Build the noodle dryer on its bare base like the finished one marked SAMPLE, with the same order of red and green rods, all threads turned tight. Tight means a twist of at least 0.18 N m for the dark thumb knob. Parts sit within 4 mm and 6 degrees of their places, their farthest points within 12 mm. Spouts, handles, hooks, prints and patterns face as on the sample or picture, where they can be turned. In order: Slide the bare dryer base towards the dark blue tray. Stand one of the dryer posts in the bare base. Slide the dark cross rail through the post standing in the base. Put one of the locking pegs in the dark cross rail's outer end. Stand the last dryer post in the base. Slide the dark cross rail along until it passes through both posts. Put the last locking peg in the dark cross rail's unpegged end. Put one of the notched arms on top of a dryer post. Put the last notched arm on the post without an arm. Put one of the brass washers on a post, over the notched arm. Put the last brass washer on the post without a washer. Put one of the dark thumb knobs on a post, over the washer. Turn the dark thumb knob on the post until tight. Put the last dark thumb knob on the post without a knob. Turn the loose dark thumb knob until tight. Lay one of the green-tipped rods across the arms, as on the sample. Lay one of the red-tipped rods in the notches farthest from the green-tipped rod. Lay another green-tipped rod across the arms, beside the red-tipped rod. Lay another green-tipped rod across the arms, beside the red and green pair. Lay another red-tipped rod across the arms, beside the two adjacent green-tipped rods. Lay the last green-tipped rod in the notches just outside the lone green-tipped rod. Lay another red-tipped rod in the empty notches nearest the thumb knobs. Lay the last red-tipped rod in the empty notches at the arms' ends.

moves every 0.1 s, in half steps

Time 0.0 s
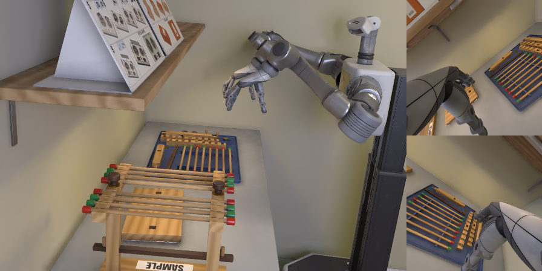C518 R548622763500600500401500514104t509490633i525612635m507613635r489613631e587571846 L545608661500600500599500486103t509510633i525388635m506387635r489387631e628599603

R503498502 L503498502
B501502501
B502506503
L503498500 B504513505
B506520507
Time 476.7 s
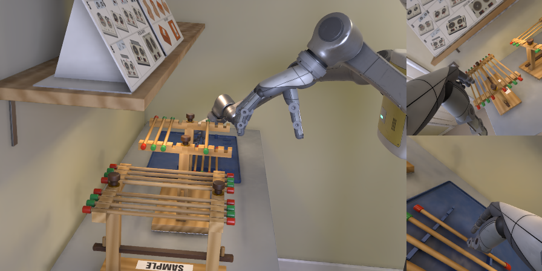C518 R504677729500600500400500504005t516535635i517566636m507547580r489544571e608585728 L539575491500600500600500493103t509510633i525388635m506387635r489387631e626566438

hold
R504514498
R504530498
R503534500502500501500
R503528500
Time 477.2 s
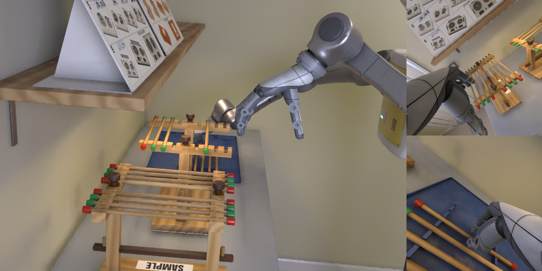C518 R504682729500600500400500504005t516535635i517566636m507547580r489544571e607589726 L539575491500600500600500493103t509510633i525388635m506387635r489387631e626566438

R503516500
R503504500
hold
hold
hold
Rt500502500i500497500
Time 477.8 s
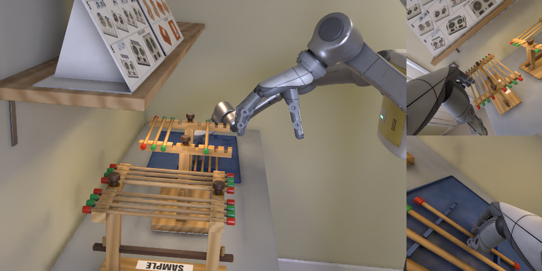C518 R504684729500600500400500504005t516535635i517566636m507547580r489544571e607591726 L539575491500600500600500493103t509510633i525388635m506387635r489387631e626566438

Rt501506500i501493500
hold
Rt501506500i501493500
Rt500504498i500494498
Rt501507497i501492497m500500497r500500497
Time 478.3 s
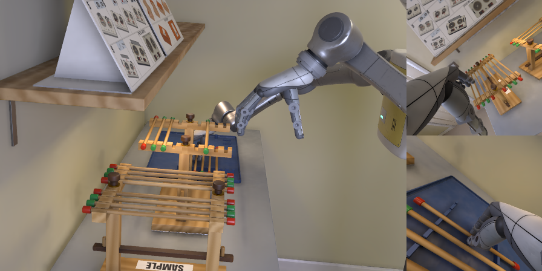C518 R504684729500600500400500504000t517539635i517561636m507547580r489544571e607591726 L539575491500600500600500493103t509510633i525388635m506387635r489387631e626566438

Rt501507497
Rm500500496r500500497
Rt500506498m500500497r500500497
Rm500500497r500500497
Rm500500497r500501497
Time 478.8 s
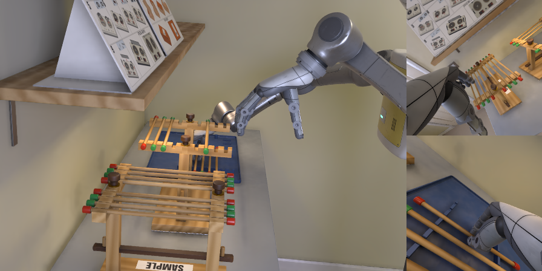C518 R504684729500600500400500504000t517539634i517560636m507547574r489544565e607591726 L539575491500600500600500493103t509510633i525388635m506387635r489387631e626566438

R504496498
R504480498
R504458498
R504432495
R502414487497500500500i501494498m500501499r500501499
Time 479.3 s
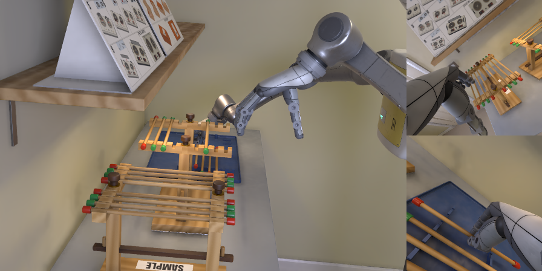C518 R504674729500600500400500504000t517539634i517560636m507547573r489545564e609586728 L539575491500600500600500493103t509510633i525388635m506387635r489387631e626566438

R501402481496502502500
R501394476496504502500e516438519
R500392473496502502500e511438515
R501390471496502502500e511440513
R499392467496502502500
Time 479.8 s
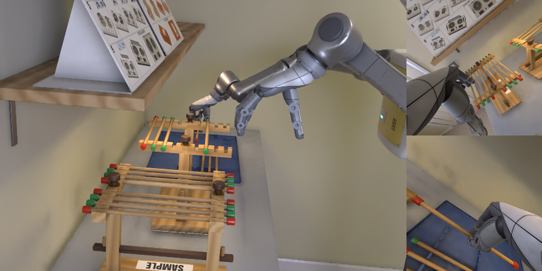C518 R504646722497600497400497506000t517538634i517560636m507548572r489546563e614571734 L539575491500600500600500493103t509510633i525388635m506387635r489387631e626566438

R497394463496504502500
R495398456496504502500
R492400450496504502500
R488404442495504504500
R486412435496504505500e481470489
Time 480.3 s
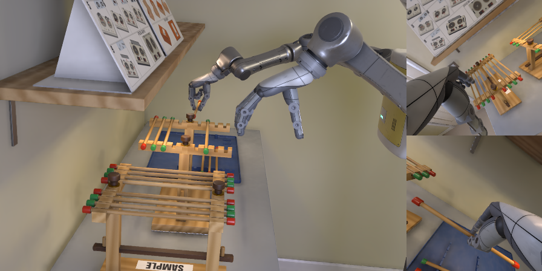C518 R501623710494600494401495510000t517538634i517560636m507548572r489546563e615560735 L539575491500600500600500493103t509510633i525388635m506387635r489387631e626566438

R483420425
R481428417499502504500
R483438408498502506500
R487450403498500506500
R487460399499498504500
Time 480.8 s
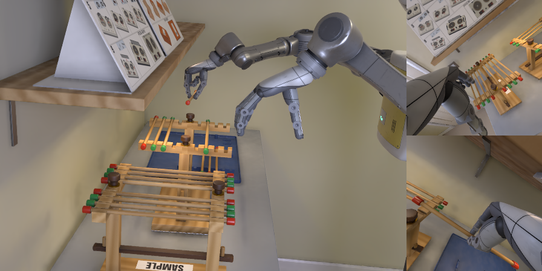C518 R496604685489599493401490512000t517538634i517560636m507548572r489546563e607556730 L539575491500600500600500493103t509510633i525388635m506387635r489387631e625566438

R488468395501496506500e446498463
R490478391501496506500
R492486390501494506500
R492496390501494506500
R490502391502496507500
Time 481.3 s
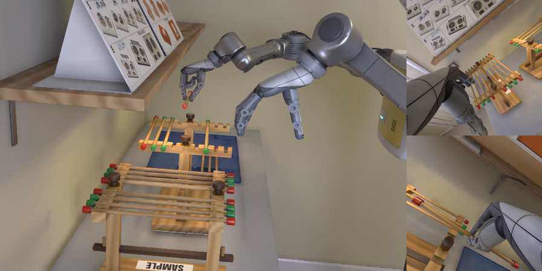C518 R492601656485599494401485507000t517538634i517560636m507548572r489546563e593558720 L539575491500600500600500493103t509510633i525388635m506387635r489387631e626566438

R491510394504498505500e439520441
R489518393504498505500e438518435
R488526395505498506500
R488534397506498505500
R489534407505500504500
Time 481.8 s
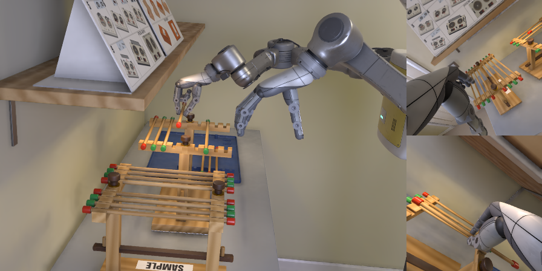C518 R488607628481598499402481505000t517538634i517560636m507548572r489546563e578564703 L539575490500600500600500493103t509510633i525388635m506387635r489387631e626566438

R490532419505500504500e459522430
R496532445
R499528467502500504500
R501518488
R503506500
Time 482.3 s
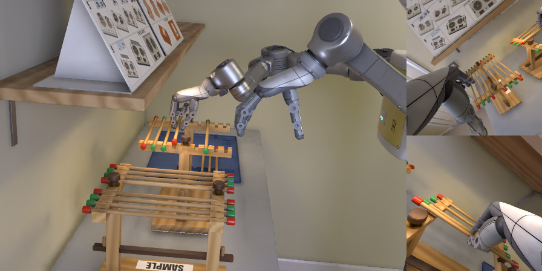C518 R486615617479598501402479505000t517538634i517560636m507548572r489546563e572569691 L539575490500600500600500493103t509510633i525388635m506387635r489387631e626566438

hold
hold
hold
hold
hold
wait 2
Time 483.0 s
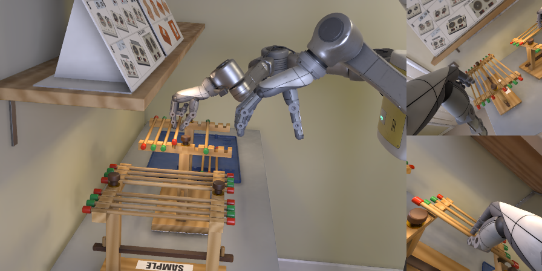C518 R486615617479598501402479505000t517538634i517560636m507548572r489546563e572569691 L539575490500600500600500493103t509510633i525388635m506387635r489387631e626566438

hold
R504498505
hold
hold
R502498504
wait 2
R502504504501502498500
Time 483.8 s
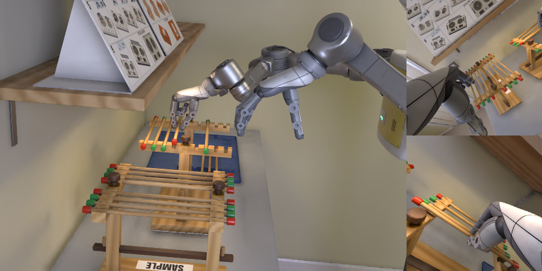C518 R486615618479598501402479505000t517538634i517560636m507548572r489546563e572569692 L539575490500600500600500493103t509510633i525388635m506387635r489387631e626566438

R502508507
R501512506
R501512506
R502514504501500498500
R504514501
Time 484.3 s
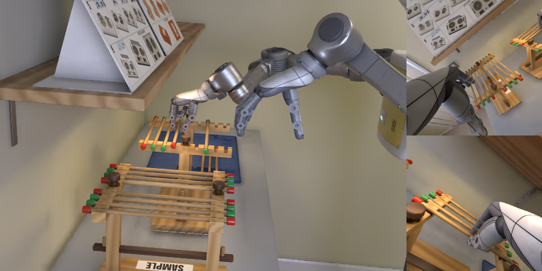C518 R486618619480598502402480506000t517538634i517560636m507548572r489546563e572571691 L539575490500600500600500493103t509510633i525388635m506387635r489387631e626566438

R504510498
R504504495
R502500497
hold
hold
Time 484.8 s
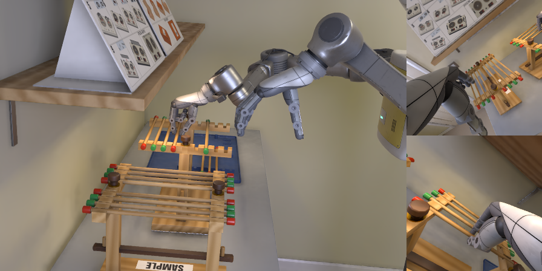C518 R486620618480598502402480506000t517539634i517560636m507548572r489546563e572572690 L539575490500600500600500493103t509510633i525388635m506387635r489387631e626566438

Rt500504499i500497499
Rt500501500i500499500
Rt500499500i500501500
hold
Rt500499500i500501500
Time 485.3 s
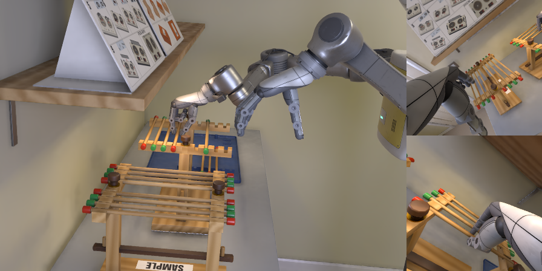C518 R486620618480598502402480506002t516537634i517562636m507548572r489546563e572572690 L539575490500600500600500493103t509510633i525388635m506387635r489387631e626566438

Rt500499500i500501500
Rt500497500i500504500
Ri500503500
Ri500504500m500500502r500499502
Rt500501500i499502500r500498505
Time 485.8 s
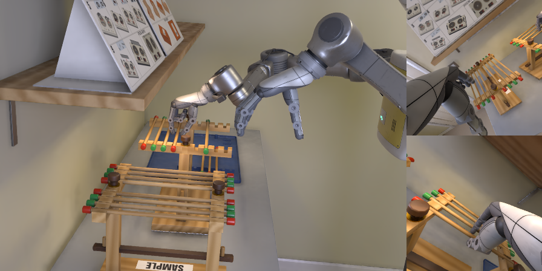C518 R486620618480598502402480506006t516534634i517565636m507548573r489545565e572572690 L539575490500600500600500493103t509510633i525388635m506387635r489387631e626566438

R503494502m500500502r500499505
R506486502m500500502r500499505
R508474503m500500502
R505460506i500499500m500500502
R507452525m500500502r500500501
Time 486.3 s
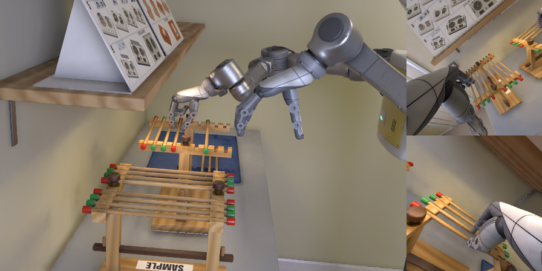C518 R487614618480598502402480505005t516536634i517566636m507548576r489543571e572570691 L539575490500600500600500493103t509510633i525388635m506387635r489387631e626566438

R510456557499502494500m500500502e517464535
R512462588500502490500m500500502e530462554
R515466605498500489500m500500502e537462564
R517474612498500489500e544470565
R516476611498498489500m500499501
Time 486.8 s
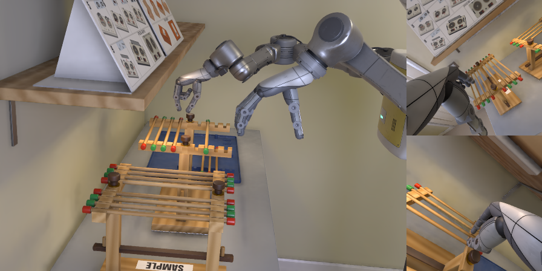C518 R490605642488599502401488506005t516536634i517565636m507548579r489543571e581560706 L539575491500600500600500493103t509510633i525388635m506387635r489387631e626566438

R517490612499496487500m500499501
R517500612498496489500
R518514610497496490500
R522534608499496492500e549496545
R522548603499498494500
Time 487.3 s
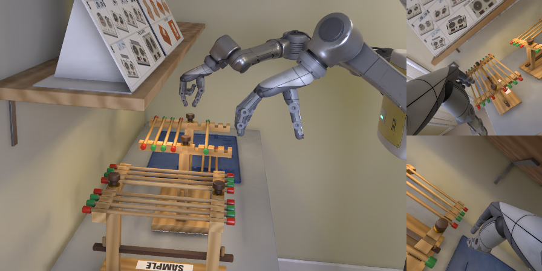C518 R495609671497600500400497502004t516536634i517565636m507547580r489543571e595557721 L539575490500600500600500493103t509510633i525388635m506387635r489387631e626566438

R523560594499500494500
R525568588
R524574582501500498500
R524578579
R523582574
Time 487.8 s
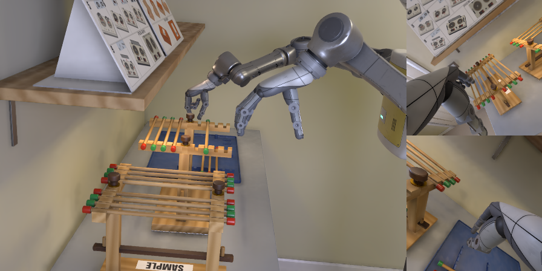C518 R501629693500600500400500502004t516536634i517565636m507547580r489543571e606563730 L539575491500600500600500493103t509510633i525388635m506387635r489387631e626566438

R524584572
R524586569e522530511
R524586569
R522586568500502500500
R523590567
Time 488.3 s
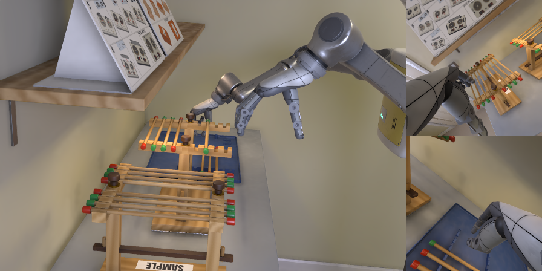C518 R506652711500600500400500503004t516536634i517565636m507547580r489543571e613572733 L539575491500600500600500493103t509510633i525388635m506387635r489387631e626566438

R522588565
R521586563
R520580557500502503500
R518570550
R514554538
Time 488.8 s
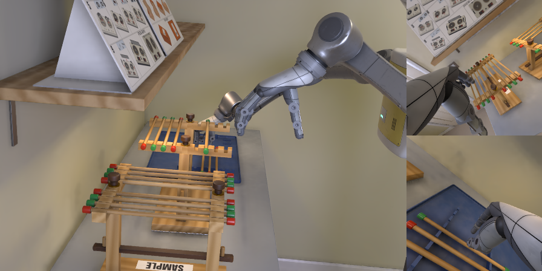C518 R511673726499600500400499504004t516536634i517565636m507547580r489543571e616583733 L539575491500600500600500493103t509510633i525388635m506387635r489387631e626566438

R509536524
R506514512
R503502502
hold
hold
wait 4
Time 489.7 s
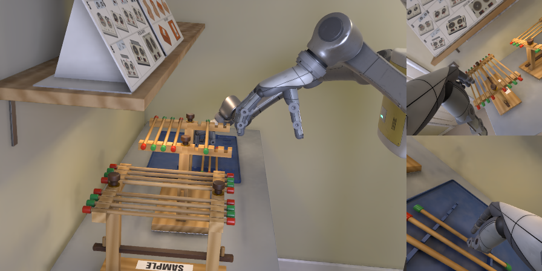C518 R511677729499600500400499504004t516536634i517565636m507547580r489543571e616585732 L539575491500600500600500493103t509510633i525388635m506387635r489387631e626566438

hold
R501498496
hold
R502498497
hold
hold
